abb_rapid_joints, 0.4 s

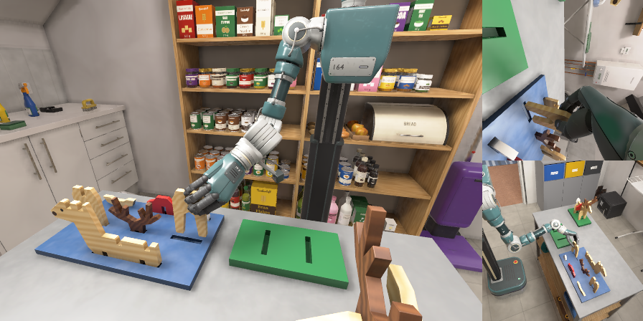R joints 14 13 -8 95 -27 -65 -17, 590 -324 123, 10 -77 -63, 98 17 -4, 7, tips 15 36 124, 21 58 126, 4 58 125, -13 53 122, -28 54 110. Torso joints 829. Base. Camera 959 -106 425, -87 -27 -41, -29 96 0
MoveAbsJ [13.6,13.3,-7.6,94.9,-27.1,-65.3,-16.6], vmax, fine, tool0;
g_MoveTo 6.9;
Set_thumb [15.5,36.0,124.1];
Set_index [20.6,58.1,125.7];
Set_middle [3.8,57.7,125.1];
Set_ring [-12.8,52.9,121.9];
Set_little [-27.8,54.0,109.6];
Set_torso [828.9];
Set_base [0.0,0.0,0.0];

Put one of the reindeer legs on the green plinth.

MoveAbsJ [9.1,17.8,-13.3,103.2,-17.5,-63.1,-27.7], vmax, fine, tool0;
g_MoveTo 0.0;
Set_thumb [17.0,51.8,118.7];
Set_index [20.1,46.9,121.5];
Set_middle [4.1,53.6,123.9];
Set_ring [-12.7,51.4,121.2];
Set_little [-27.6,53.7,109.5];
